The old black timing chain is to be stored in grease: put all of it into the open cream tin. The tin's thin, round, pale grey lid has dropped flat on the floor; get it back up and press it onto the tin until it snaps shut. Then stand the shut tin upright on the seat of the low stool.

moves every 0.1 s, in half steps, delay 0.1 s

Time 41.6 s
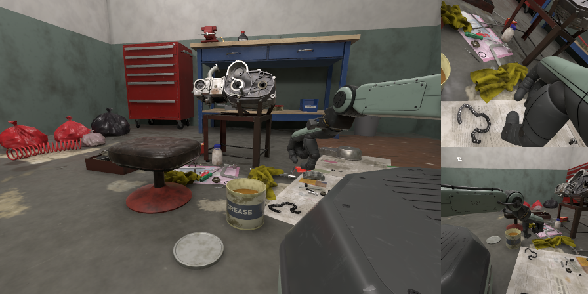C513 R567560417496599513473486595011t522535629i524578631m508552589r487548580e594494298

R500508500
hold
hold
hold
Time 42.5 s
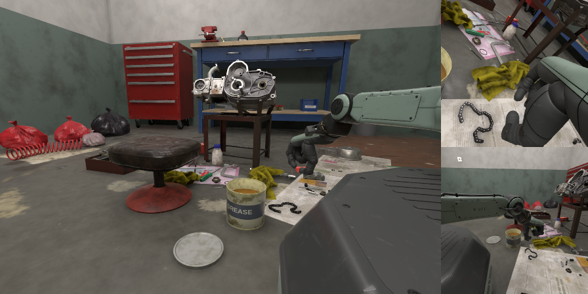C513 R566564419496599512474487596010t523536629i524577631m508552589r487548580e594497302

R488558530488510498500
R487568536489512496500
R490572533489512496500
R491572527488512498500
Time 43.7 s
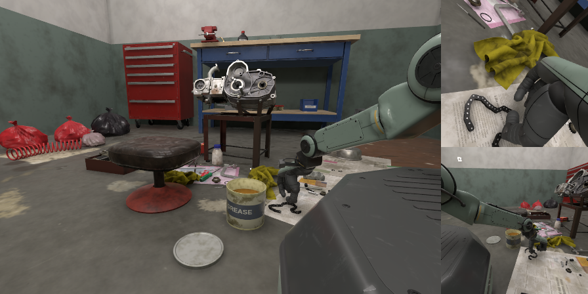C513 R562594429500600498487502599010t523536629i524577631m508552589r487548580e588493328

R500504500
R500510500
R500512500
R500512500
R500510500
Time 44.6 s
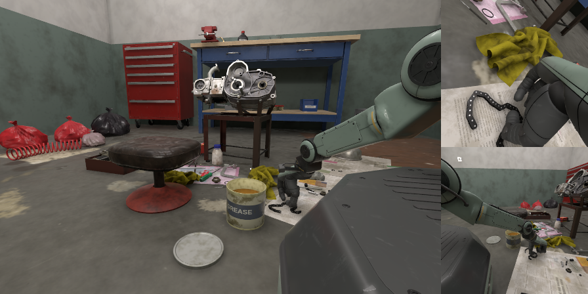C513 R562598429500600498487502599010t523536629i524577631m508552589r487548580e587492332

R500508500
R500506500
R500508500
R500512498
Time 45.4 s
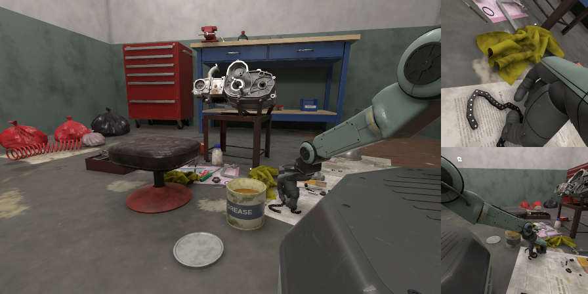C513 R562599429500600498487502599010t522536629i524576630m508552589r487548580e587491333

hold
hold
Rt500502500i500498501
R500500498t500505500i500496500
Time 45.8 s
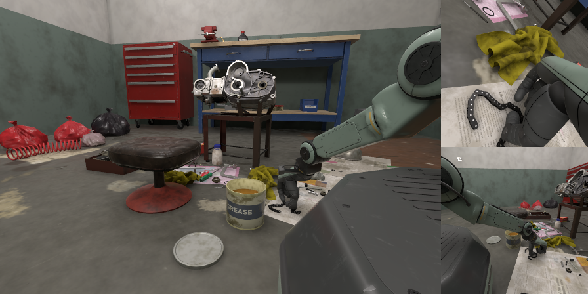C513 R562599429500600499487501599010t522535629i523577630m508552589r487548580e587491332

Ri501495500
Ri501495500
Ri501495500
Rt500501500i500495500
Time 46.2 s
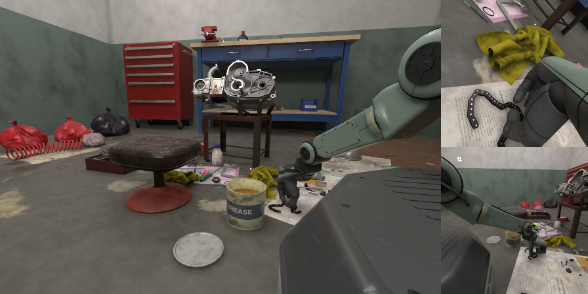C513 R562599429500600498487502599003t522540629i524572631m508552589r487548580e587491332

R500502500t500502500i500495500
Rt500504500i500495500
Rt500504500i501495500
Rt500504500i501495500
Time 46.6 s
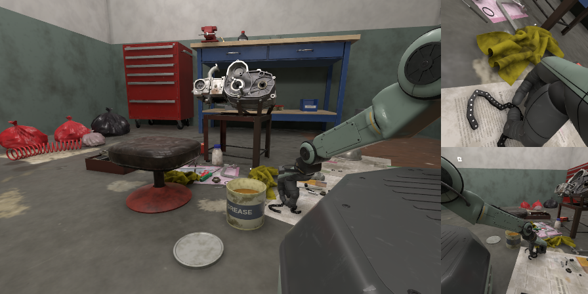C513 R562599429500600499487501599000t522542629i525567631m508552589r487548580e587491332

Rt500504500i501495500
Rt500502499i500498499
R500504498t501505497i501495497m500500497r500500497
Rt501508496i501492495m500500496r500500496
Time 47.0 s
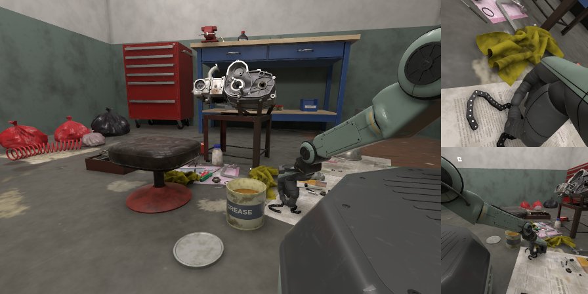C513 R562599429500600499487501599000t522544629i525565632m508552589r487548580e587491332

hold
Rm500500496r500500496
Rm500500496
Rm500500496r500500497
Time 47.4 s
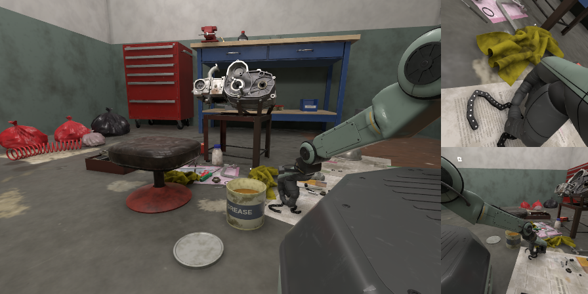C513 R562599429500600499487501599000t522545629i525565631m508553584r487549575e587491332

Rm500500496r500501497
hold
Rm500500496r500501497
R500500498
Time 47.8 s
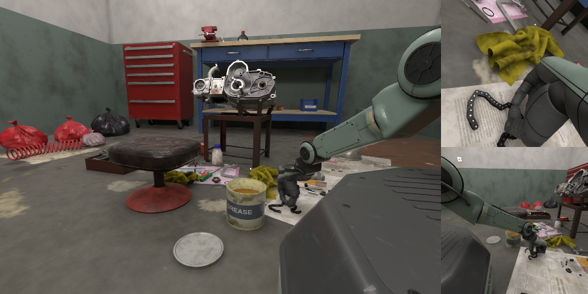C513 R562599429500600499487501599000t522545629i525565631m508553580r487549571e587491332

R500494498m500501497r500501497
R500486498
R500480502
R500480502m500501499r500501499
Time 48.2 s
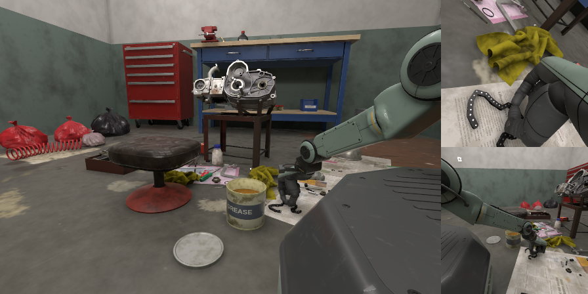C513 R563597429500600498487502599000t522545629i525564631m508554576r487551568e587492330

R500482502
R500482500
R500482500
R500484500
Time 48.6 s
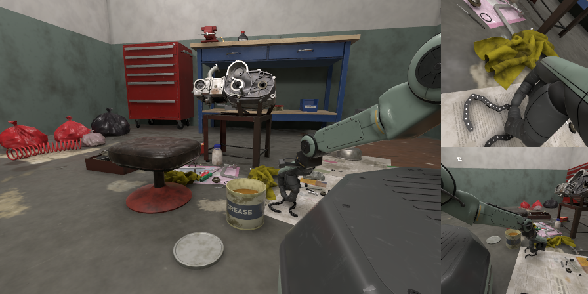C513 R562593429500600498487502599000t522544630i525564631m508554575r487551567e588493327

R500490500
hold
hold
hold
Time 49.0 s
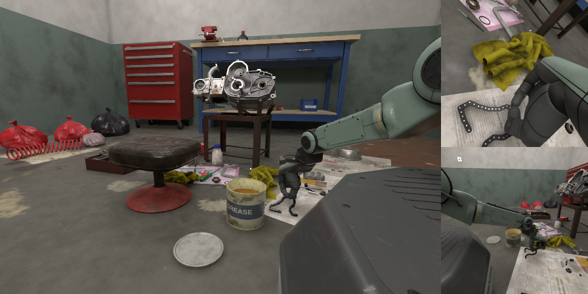C513 R562591429500600498487502599000t522544630i525564631m508554575r487551567e588493326

R500490500
R500480500
R500472500
R500466500
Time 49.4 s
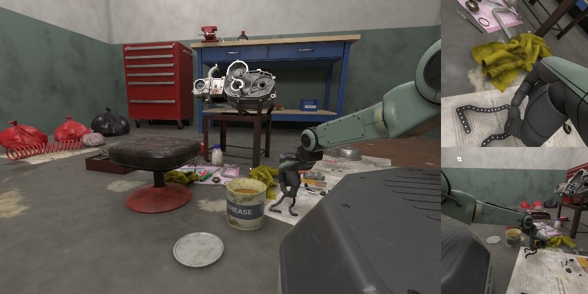C513 R562588429500600499487501599000t522544630i525563630m508554575r487551567e588494324

R500460500
R500454500t501509495i501496499
R500450500t500508495i500498501
R498444502t500506496i500498501
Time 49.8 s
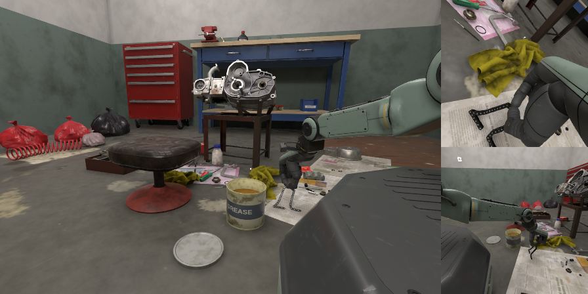C513 R563579429500600499487501599000t523544631i526560628m508554575r487551567e589495320

R498442500m500499502r500500501
R500444500t500507496m500499503r500499503
R502446500i500498500m500499504
R500448500t500508496m500500504r500499503
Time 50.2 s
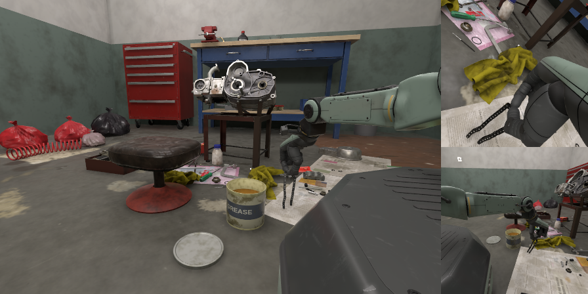C513 R562566429500600499487501599000t523543631i526560628m508553578r487551569e590495317

R500454500m500500503
R500460500r500499502
R500470500
R500480500
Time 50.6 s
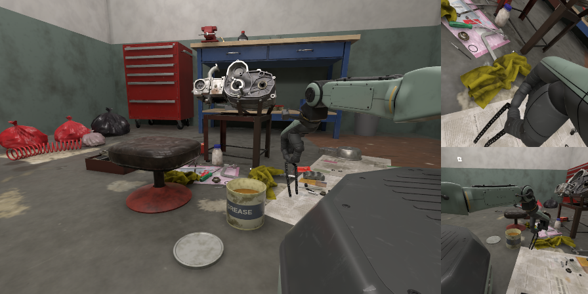C513 R562556429500600499487501599000t522544631i526560628m508553581r487550572e590495317

R500490500i500499500
Rt501507496
Ri501497499m500500499r500501499
Rt501508496i501496498m500500498r500501498
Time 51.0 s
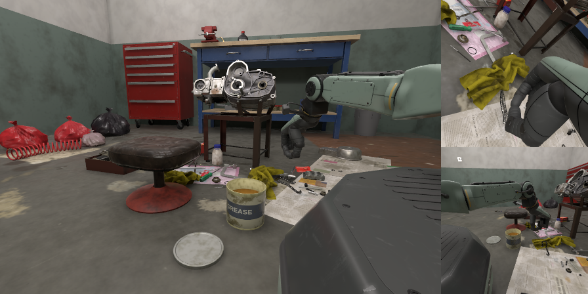C513 R562554429500600498487502599000t522546630i526561630m508553581r487549572e590495317

Rt501508496m500500497r500501497
Rm500500497r500501497
Rt501505497i500497499m500500497r500501497
Rt500502498i499500500m500500499r500501499
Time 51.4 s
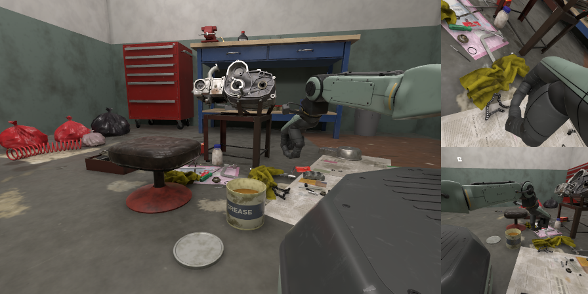C513 R562554429500600498487502599000t522547629i526561630m508553578r487551569e590495317

Ri500501500m500500502r500499502
Rm500500504r500499504
Rm500500504r500499504
hold
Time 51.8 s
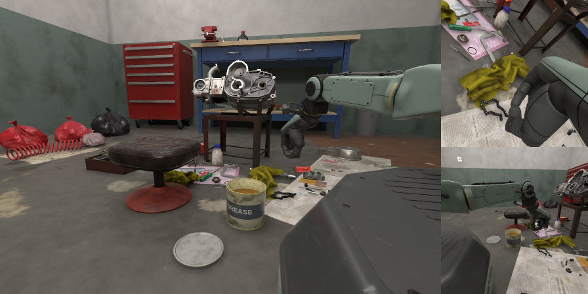C513 R562554429500600498487502599000t522546629i526562630m508553580r487550571e590495317

hold
Ri500499500m500500501
hold
R497508504500502500500t500499499i499503501m500499502r500499502
R497520507500504500500t500494500i498509501m500499505r500498505
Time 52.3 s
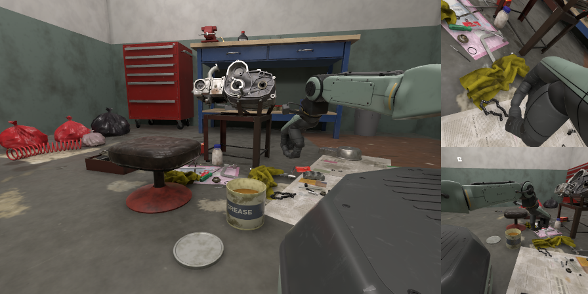C513 R562555429500600498488502599000t522546629i526562629m508553582r487550573e590495317

R496532511500508500500t500490500i498514501m500500503r500499506
R493542515500512502500t500491500i498512500m500500503r500499505
R490552519501518504500i499507500m500500503
R490562521501522504500
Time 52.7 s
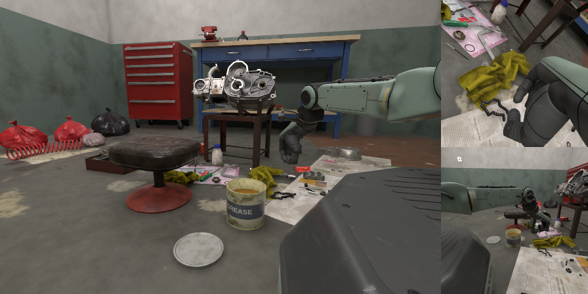C513 R561563432499600498495502600008t522537629i524576630m508552586r487548579e589494321

R490570522502524502500m500500503
R490574522502526502500
R490574519501524504500i500499500
R493570515502522502500
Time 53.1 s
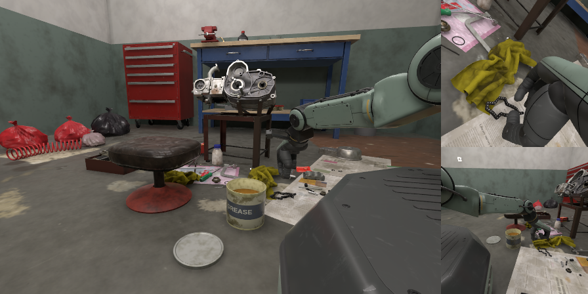C513 R559578437496600499514502599009t522536628i523577630m508552589r487548579e584492331

R496564511502516502500
R494554509
R497544506
R500532502
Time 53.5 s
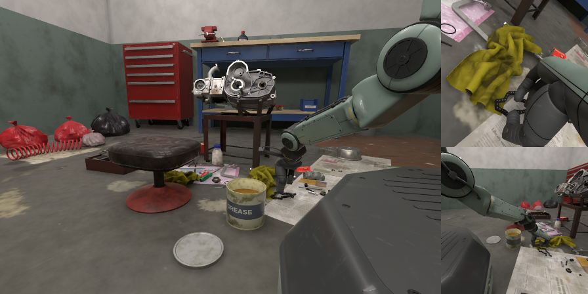C513 R557592439494600499523502597009t522536628i523576630m508552589r487548579e580487342

R500520500
R500508500
hold
R500500498
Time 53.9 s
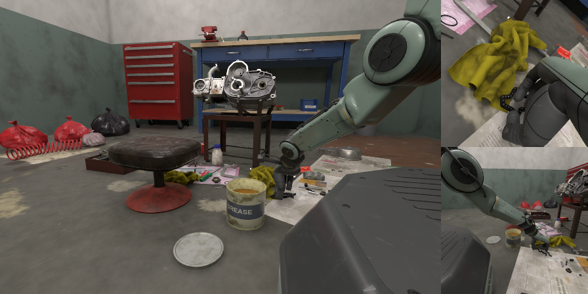C513 R557596439494600500523502597009t522536628i523576630m508552589r487548579e579486345

hold
R502502498
R504504499
R504508499
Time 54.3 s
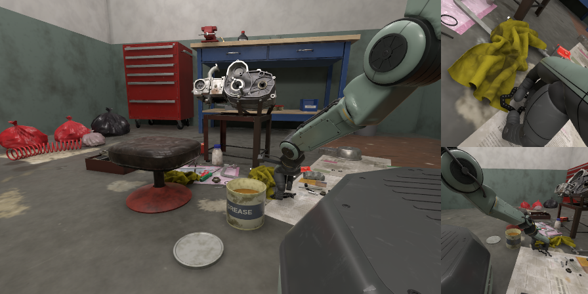C513 R558596439494600500523502597009t522536628i523576630m508552589r487548579e580486344

R504508499
R502508498
R500508498
R500506500
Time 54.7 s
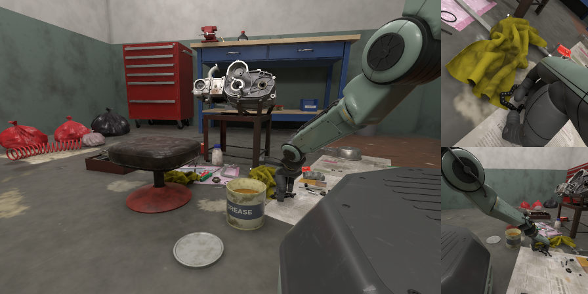C513 R558598439494600500523502597009t522536628i523576630m508552589r487548579e579485346

R500506502
R500506502
R500506500
R498506498
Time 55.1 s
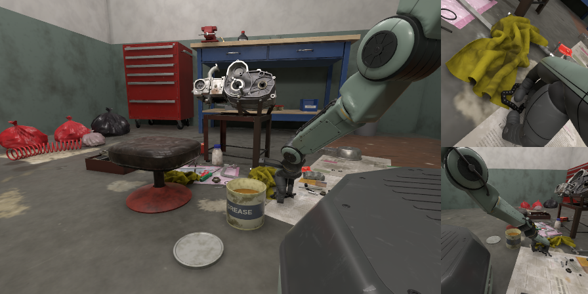C513 R558599439494600500523501597009t522536628i524575630m508552589r487548579e578483349

R500500500t501501500
hold
Ri500502502
hold
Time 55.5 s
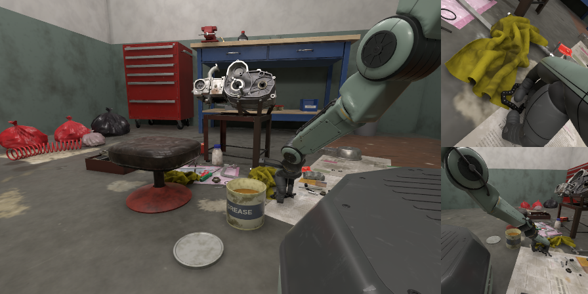C513 R558599439494600500523501597008t523537628i524575630m508552590r487548579e579484348

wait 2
R498502498t500501500i500499501
Rt500504500i500496500
hold
Ri501495500
Rt500502500i501495500
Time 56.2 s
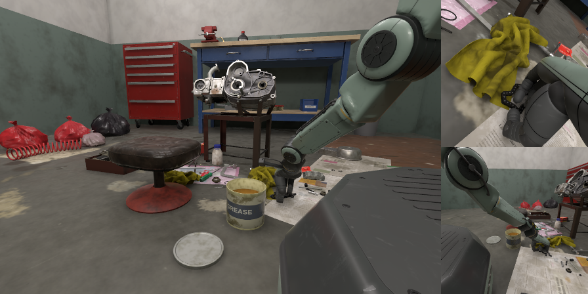C513 R558599439494600500523501597003t523540628i524572630m508552590r487548579e578484348

Rt500502500
Rt499503500i500495500
Rt500503500i500495500
Rt500504500
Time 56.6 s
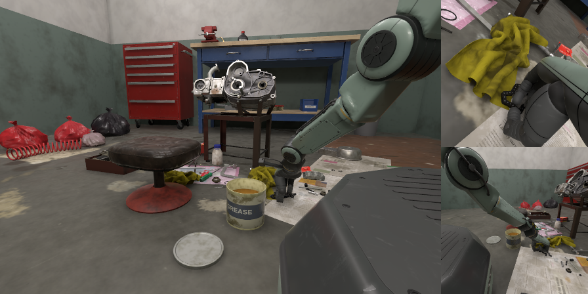C513 R558599439494600500523501597000t522543629i525567631m508552590r487548579e578484348

R501502496t500504500i500499500
Rt500499500
Rt500502499i500497499m500500499r500500499
Rt501505497i501493497m500500496r500500497
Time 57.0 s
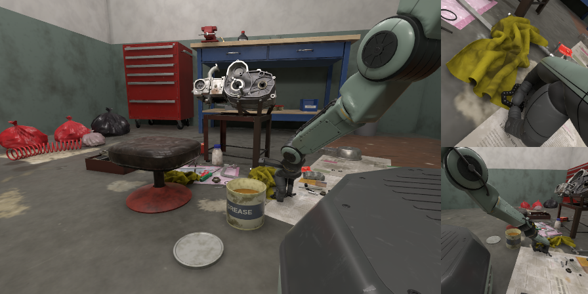C513 R558599439494600500523501597000t522544629i525567631m508552589r487548579e579484348

Rt501507496i502492496r500500496
Rm500500496
R500504500m500500496r500500496
Rm500500496
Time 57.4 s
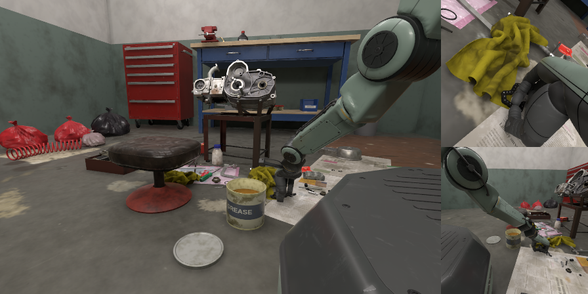C513 R558599439494600500523501597000t523545628i526565630m508552584r487548575e578484348

Rm500500496r500500497
Rm500500496r500501497
hold
Rm500500496r500501497
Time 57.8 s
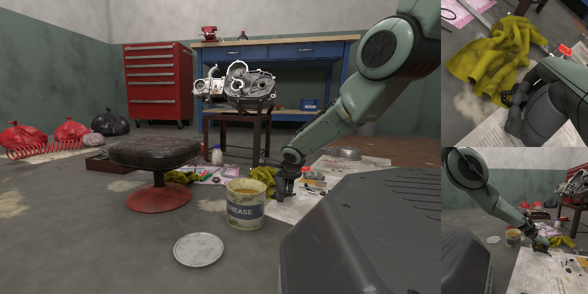C513 R558599439494600500523501597000t523545628i526565630m508552579r487549571e578483348

R500500498
R500496498497500506500m500501498r500501498
R502488500496502511500
R504482503495500513500
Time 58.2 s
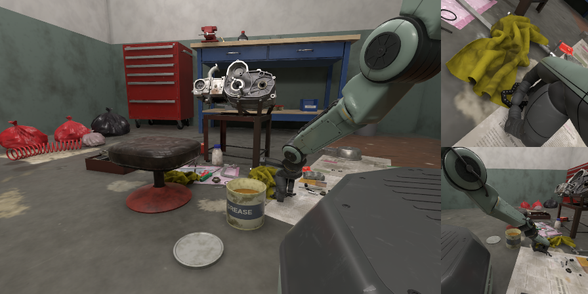C513 R558598439490599498523504597000t522545628i526565630m508553576r487550569e580485346

R504482503495500515500m500501499r500502499
R502482502495500515500
R504478503493500517500
R506476503492500519500
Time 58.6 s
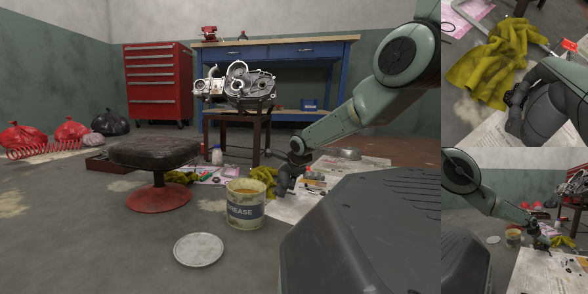C513 R558594439478597494522511597000t522545628i526565630m508554576r487552568e584487343

R507476503494500519500
R507474503494500521500
R509470504491500525500
R511466504489500526500
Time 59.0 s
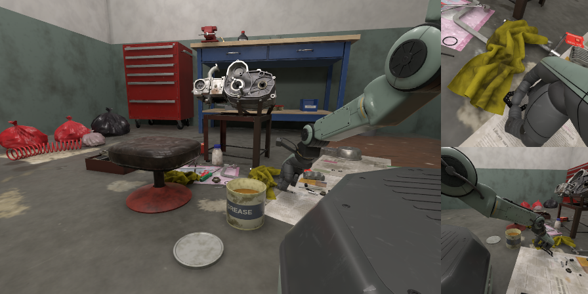C513 R559588439463592488520520596000t522545628i526565630m508554576r487552568e589488341

R513464505491500529500
R517462505490500531500
R521460508488500530500
R522458510489500528500
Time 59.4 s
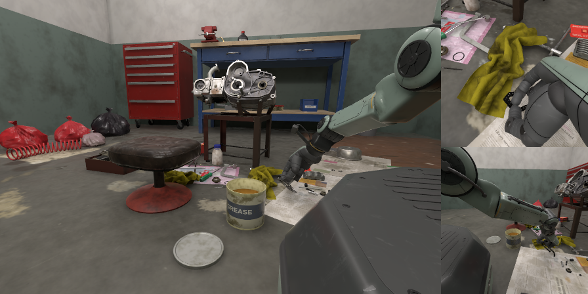C513 R562579440443580482514531594000t522545628i526565630m508554576r487552568e594487344

R524458511491500529500
R527458509491500527500
R530456512491498527500
R531458510491498525500
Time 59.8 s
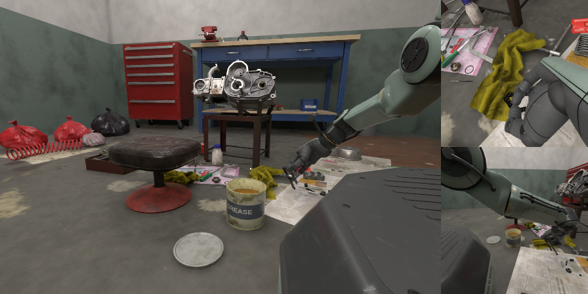C513 R567569442428565476506540591000t522545628i526565630m508554576r487552568e600484350

R532460512492500521500
R531462510492500519500
R529464509493500515500
R515470505496500509500
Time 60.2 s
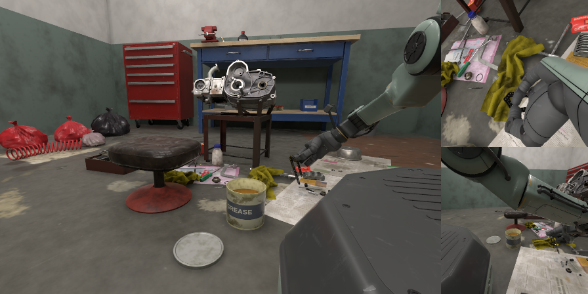C513 R574560444419553473500545589000t522545628i526565630m508554575r487552568e606479357

R504474503
hold
R500496500
hold
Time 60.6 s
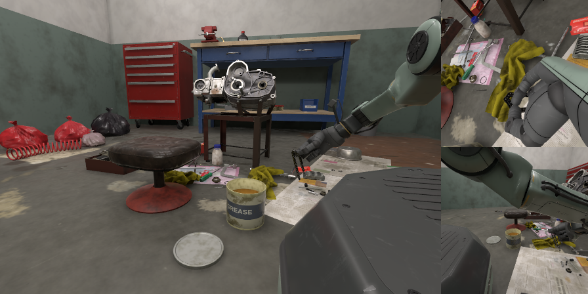C513 R574556444419551473499546589000t522545628i526565630m508554575r487552568e606480356

hold
hold
R496492497
R493484495500498498500
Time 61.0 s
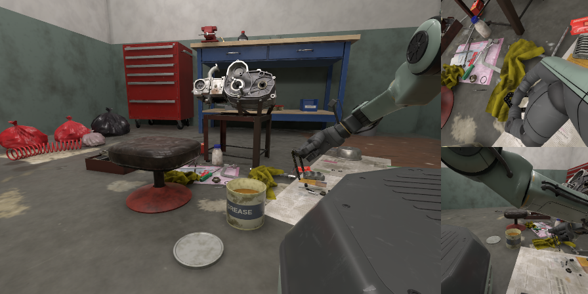C513 R574555444419551473499546589000t522545628i526565630m508554575r487552568e606480355

R489478492500496498500
R486470489500496500500
R484462489500496502500
R480456486500494502500
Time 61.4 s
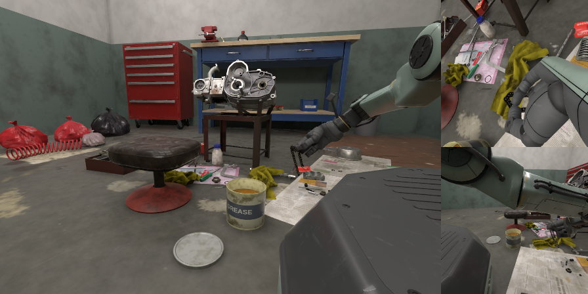C513 R571549442420552471497546589000t522545628i526565630m508554575r487552568e604483350

R475450483500490500500
R470446478500488500500
R464444475500486502500
R459446470500484502500
